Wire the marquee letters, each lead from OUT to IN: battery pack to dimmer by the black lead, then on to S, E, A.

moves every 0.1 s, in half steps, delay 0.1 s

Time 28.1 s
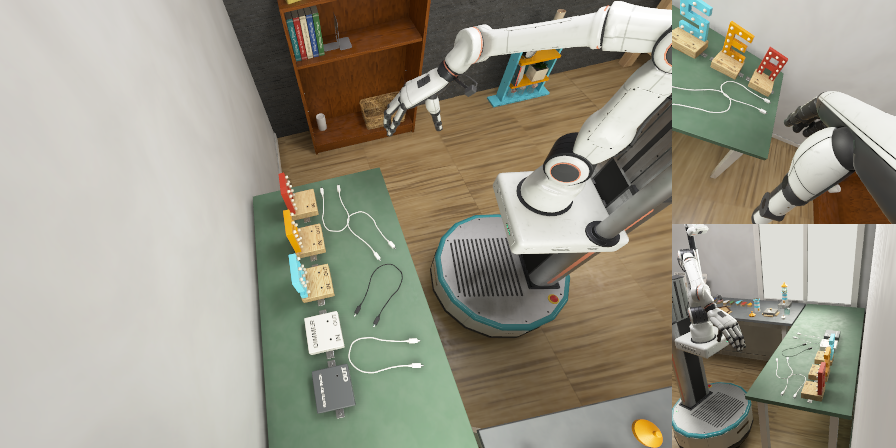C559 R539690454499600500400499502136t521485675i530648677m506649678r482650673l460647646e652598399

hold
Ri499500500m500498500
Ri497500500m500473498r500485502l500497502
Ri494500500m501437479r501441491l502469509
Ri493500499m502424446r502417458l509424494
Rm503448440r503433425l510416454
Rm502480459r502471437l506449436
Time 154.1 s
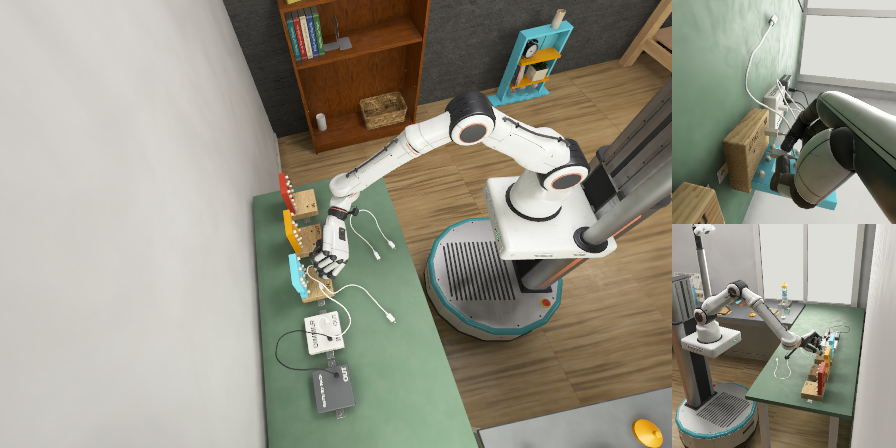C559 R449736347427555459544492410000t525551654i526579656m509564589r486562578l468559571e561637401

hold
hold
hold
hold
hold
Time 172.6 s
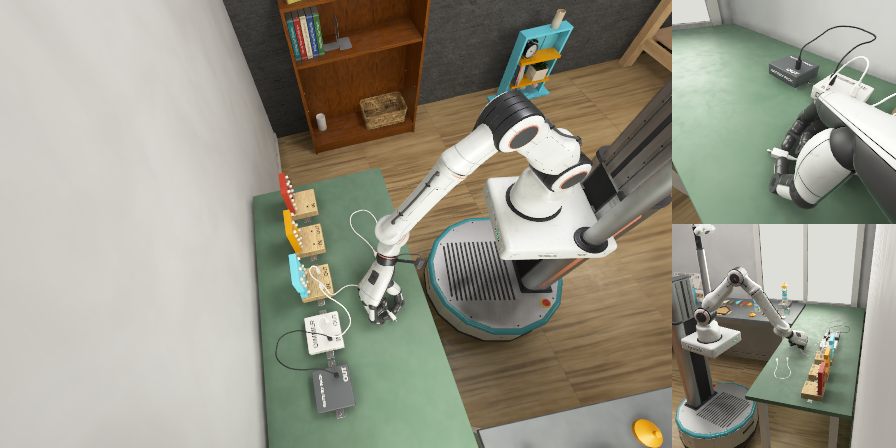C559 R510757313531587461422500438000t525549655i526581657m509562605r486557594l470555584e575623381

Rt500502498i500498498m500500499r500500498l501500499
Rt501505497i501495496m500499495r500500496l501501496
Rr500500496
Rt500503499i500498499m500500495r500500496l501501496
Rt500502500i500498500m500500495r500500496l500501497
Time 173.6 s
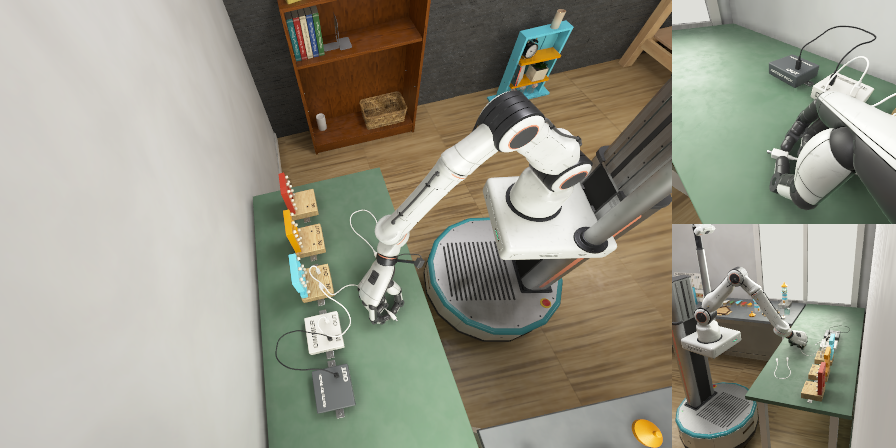C559 R510757313531587461422500438000t525550654i526580656m509562594r486558584l470558575e575623381

R502488500t501509497i502492496m500501497r499501498l500500499
R499478504500500502500r500501497l500501498
R497470508501496506500i502491496m500501497r500501497
R490462512503490515500i501491496r500502498
R480458519504484523500l500500499
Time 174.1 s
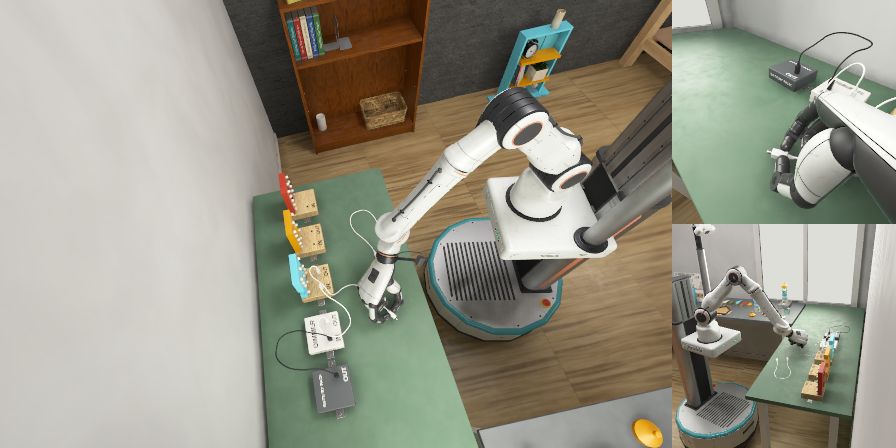C559 R509752314529588462423497436000t525551654i527579657m510563590r486560580l469559573e578620383

R470456531504478531500
R458456543506476536500t501509496i502490495
R445456557509476542500t501511495i502489494r500500499
R437460568510474547500t502513494i503487493
R432466575510474548500t502515493i503485492
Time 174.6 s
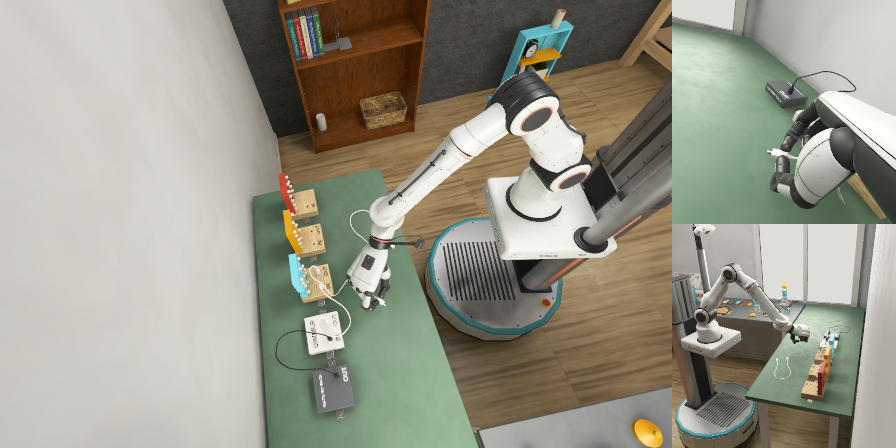C559 R496741325504596472442479421000t524551654i526579657m510564589r486561580l469559572e581616389

R425470580509474550500t502517492i503483490
R422474585511474551500t503519491i503482489
R421476587511474551500
R426480584511476551500
R428486581511478549500
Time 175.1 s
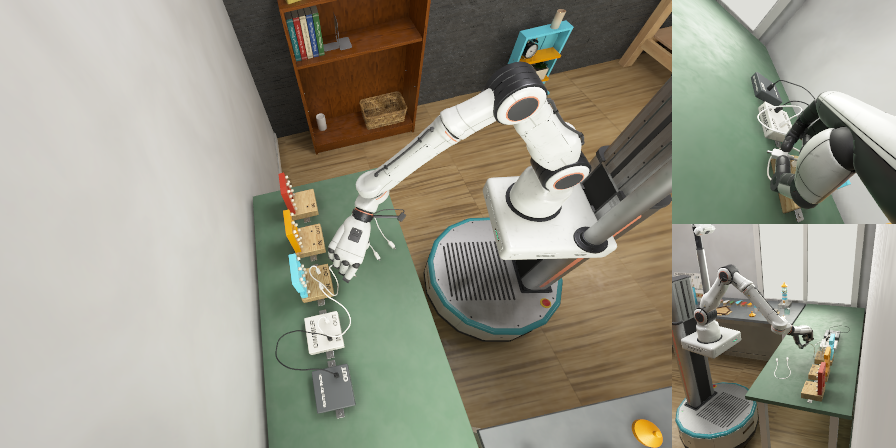C559 R471733350461589478480468407000t524551654i526579657m510564589r486561579l469559572e577619399

R436490572512480545500
R446492561511484541500
R454494553510486536500
R459498545508486534500
R462500544508488532500
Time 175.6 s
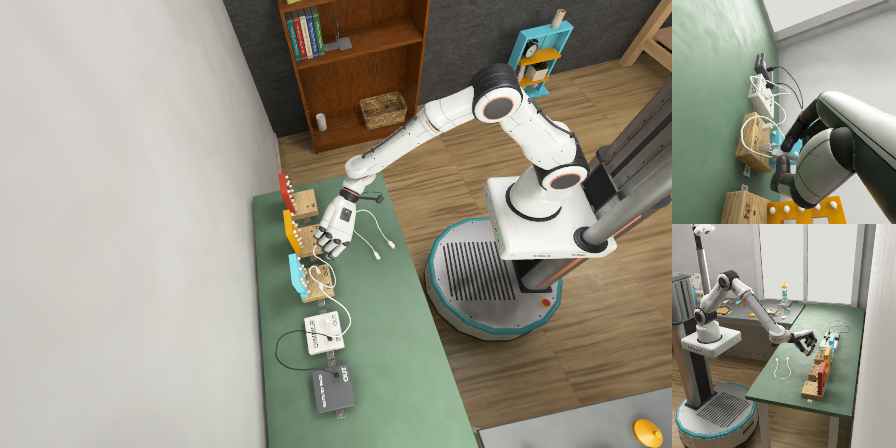C559 R456731365436573477505474404000t524551654i526579657m510564589r486561579l469559572e571625406

R464502542508488532500
R467504537510486532500
R472508532509486530500
R477508524508490526500
R485510518506492521500
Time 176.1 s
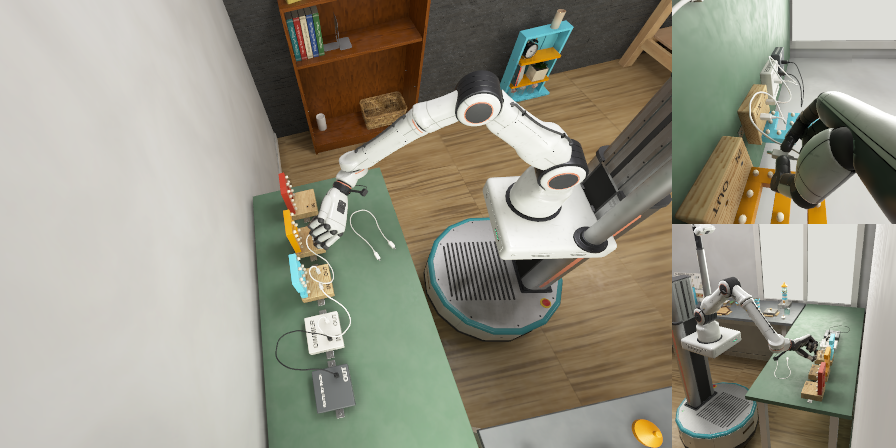C559 R446731375420554473523487404000t524551654i526579657m510564589r486561579l469559572e565633411

R492514511506494513500t503517492i503483490
R499518506503498507500t504518491i504483489
R502518500t503518491i500482488
R502512498t503514493i495486491m500501499r499501499
Rt504512495i502488493
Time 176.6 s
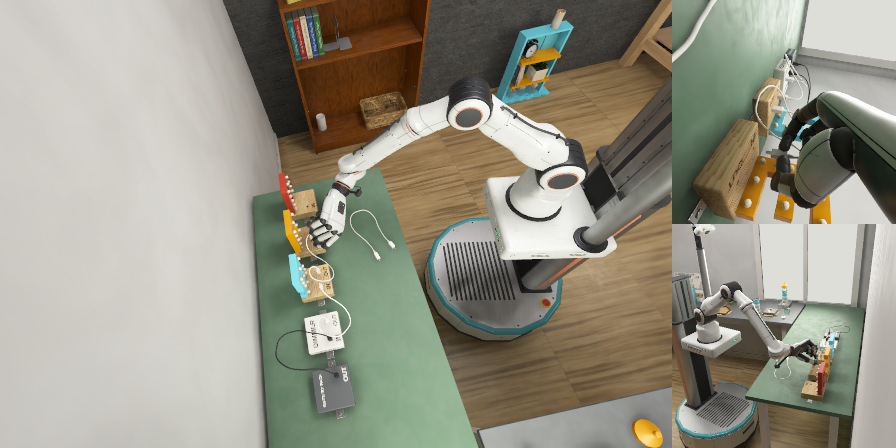C559 R444735377417548472528492404000t524551654i526579657m510564589r486561579l469559572e563636413

R504500501500500498500t503508497i502492496l501501499
Rl501500500
hold
R500500500t502509496i501491495
R500504500502500502500t502510495i501490494
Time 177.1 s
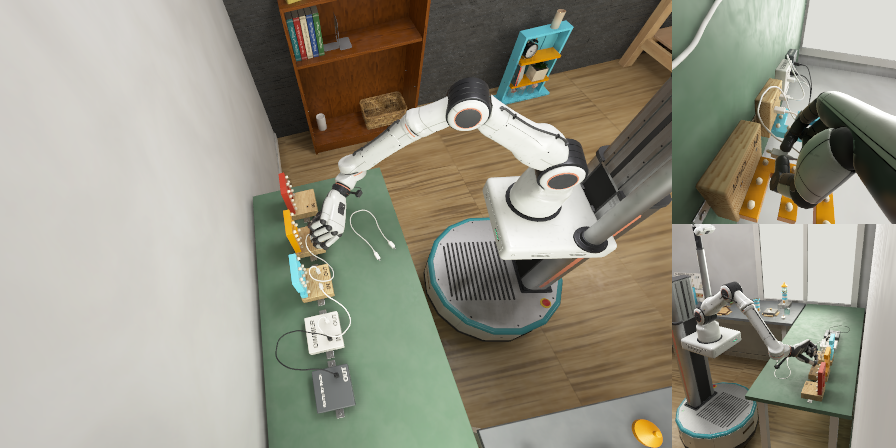C559 R444736377417549472528492404000t525551655i527579657m509565588r485562579l469560572e563636413

R500510498504500503500
R502514498504500503500i502490495
R500514500504500503500
R500512502502500502500
R502510500
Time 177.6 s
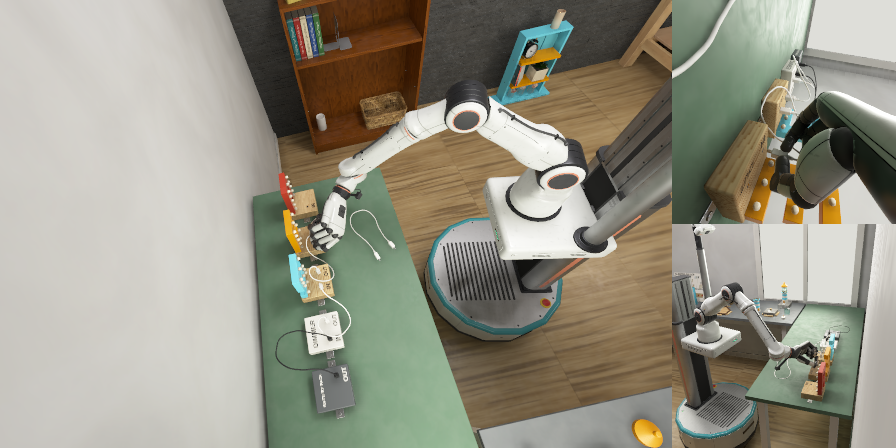C559 R443740376416548473528495404000t525551654i526579657m510565588r485562579l469559572e561638412

R502510500
R502510500
Rt503513494i502488493
Rt504515493i503486492
R502504500t504517492i503484491
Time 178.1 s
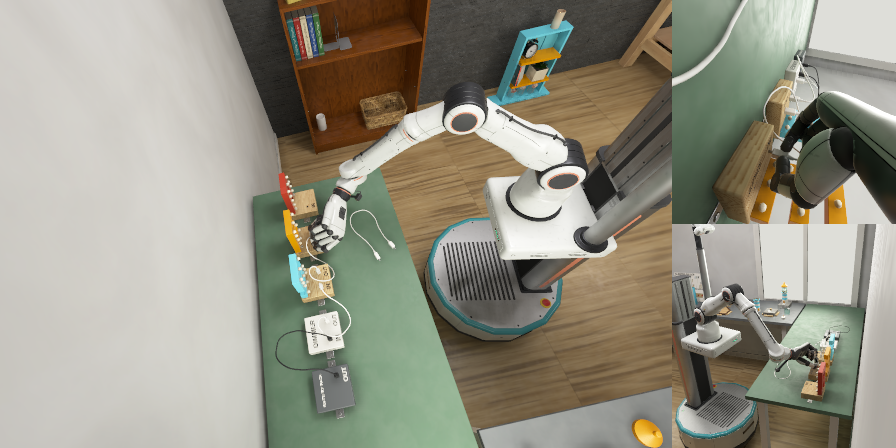C559 R443741376416547473528495404000t524551654i526579657m510565588r485562579l469559572e561639412

Rt505519491i504482489
Rt505523489i505479487
R502506500
R500508502
R500508502
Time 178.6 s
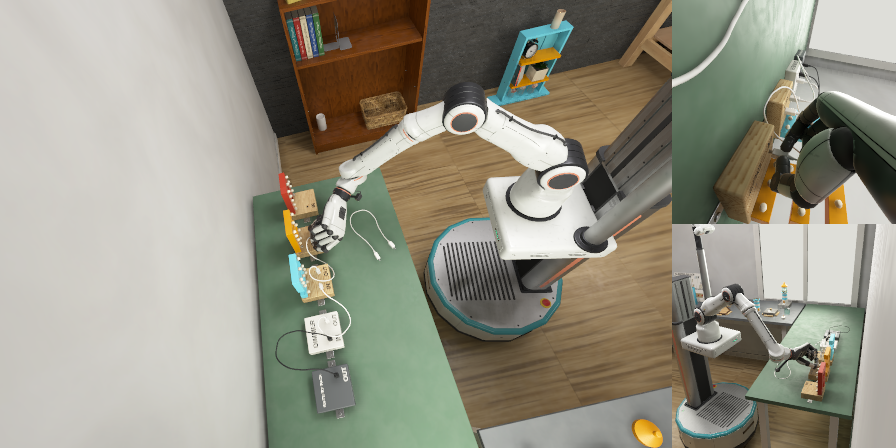C559 R443742377416547473528495404000t524551654i526579657m510565588r485562579l469559572e561639412

R502510502
R502512502
R502516502
R502518500
R502518500
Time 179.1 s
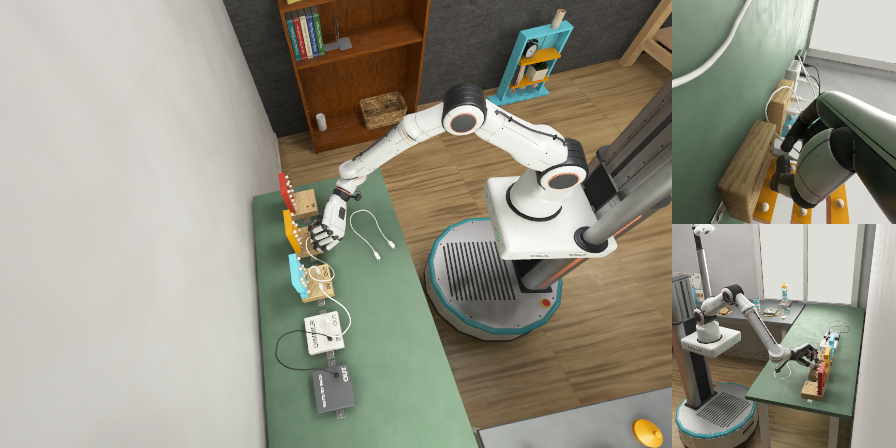C559 R443743377416547473528495404000t524551654i526579657m510565588r485562579l469559572e560640413

R500516500t503522488
R502516502
R502516502
R500514502
hold
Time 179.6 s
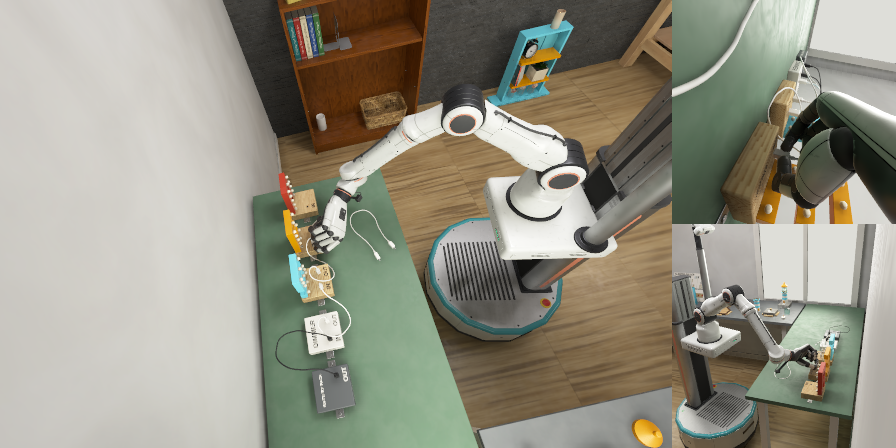C559 R443743377416547473528495404000t522552654i526580657m510565588r485562579l469559572e560641413

R500514502
R500512502
R500504500
R502496500
R502494500
R500494500
Rt504518491i504482489
Rt503515493i503485491
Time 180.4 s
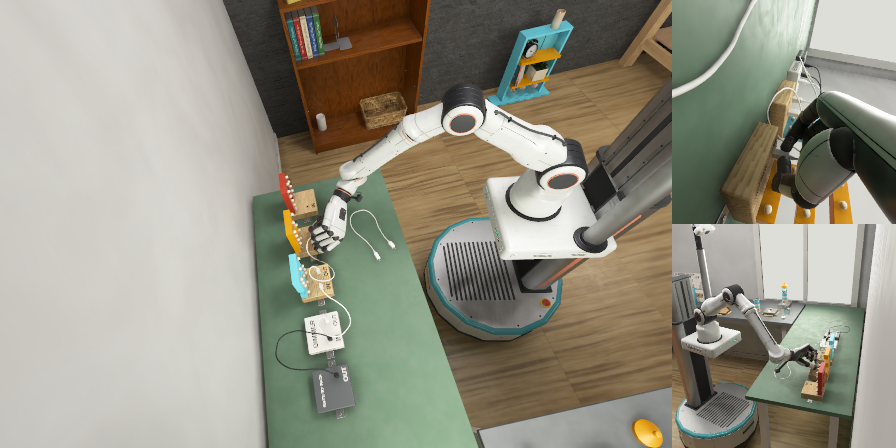C559 R444743376416548473528495404000t523551654i526579657m510565588r485562579l469559572e560640412

Rt502511495i502489494
R502498500t501504498i501496498
Rt500499500i500501500l500500501
Rt500499500l500500501
Rt500498500i500502500l501500500
R502496500t500498500i500502500l501500500
R504496501t500494500i499507499m500499503r500499502l501499501
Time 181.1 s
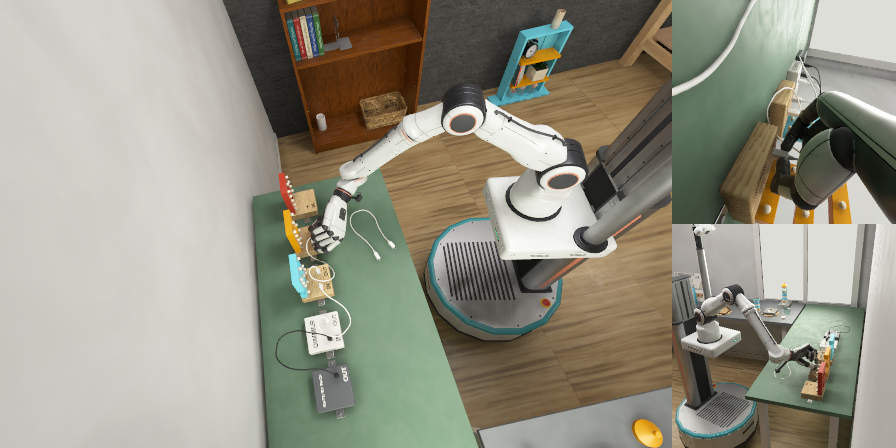C559 R444743376416547473528495404003t523549654i526582657m510565588r485562579l468559572e561640412

R508498501t500492500i498509499m500498509l500500504
R511500504t501495500m500497510r500497508l501498505
R517496507t501499500i500503500m499498510r500498505l501497508
R525490509m499500507r500498509l501498505
R535480510m500501505r500499507
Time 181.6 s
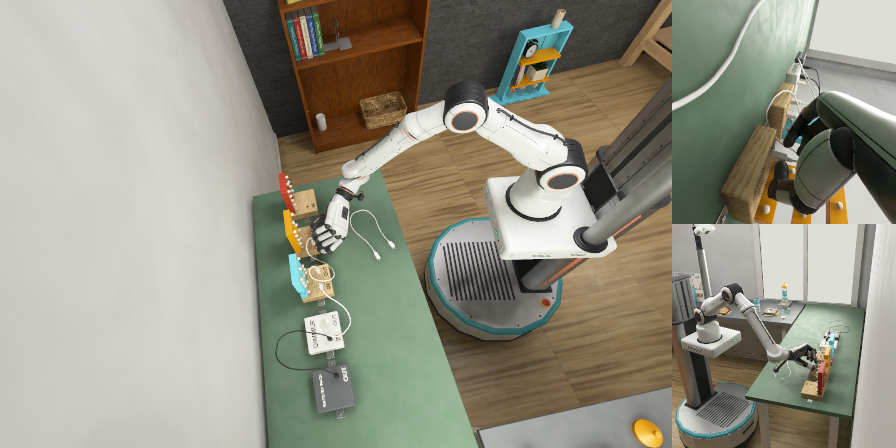C559 R448742378416547473528495404012t524543654i525591656m509561603r485558589l469556581e562637413

R543470512r500499506l501500502
R554458516497504491500m500500502l501500502
R566452518491510480500l501500502
R574458516488516467500l501500502
R575470510484522454500
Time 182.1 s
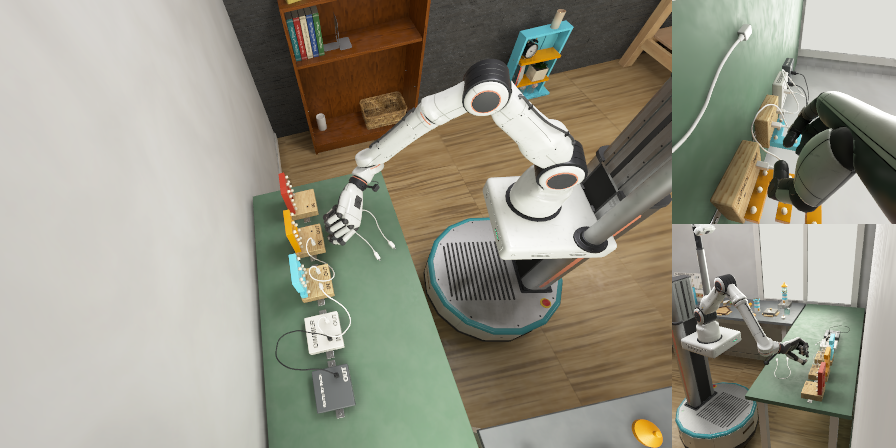C559 R463733382421557476520487403012t524543654i525591656m509562605r486557594l470556583e574623413

R572480507483524448500l501499501
R570488505483524448500
R566494504485526448500
R565498502485526448500
R565502500485524448500
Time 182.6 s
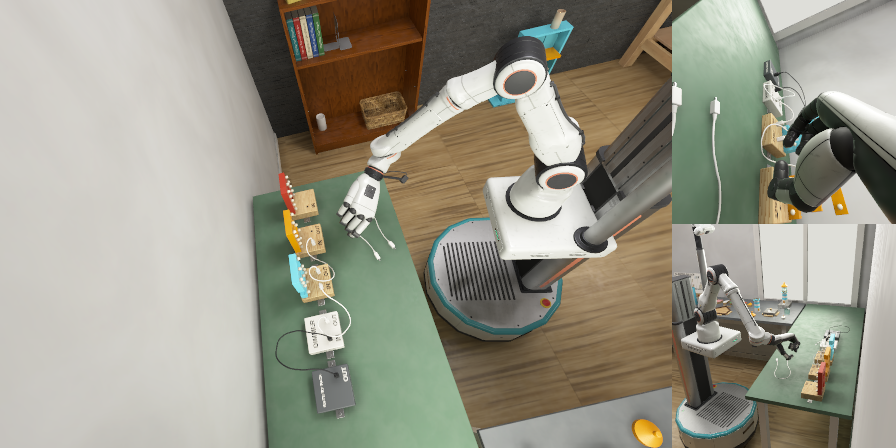C559 R483732383450584481485470406012t524543654i525591656m509562605r486557594l470555584e587613411

R565506500485524448500
R563508499487526449500
R561512499487526447500
R559514499487526449500
R555518498489528449500
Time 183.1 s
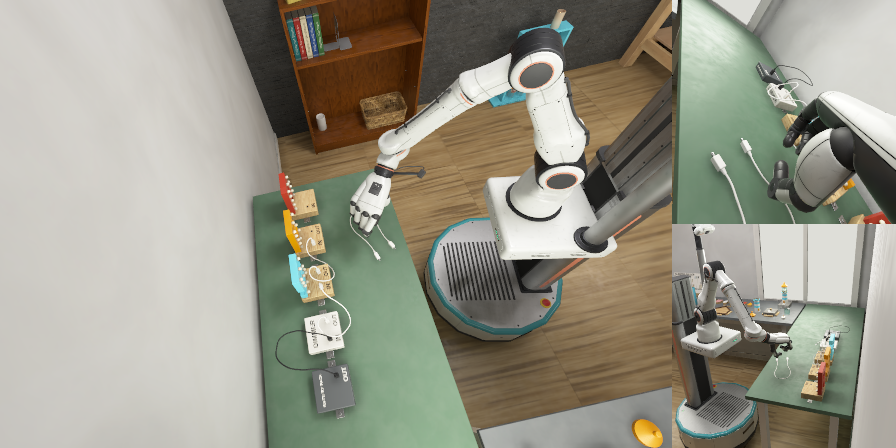C559 R502735383489596476449473418012t524543654i525591656m509562605r486557594l470555584e591610411

R553522497489528449500
R549526497489528451500
R541530497488526455500
R531530497491524462500
R521532498493522470500
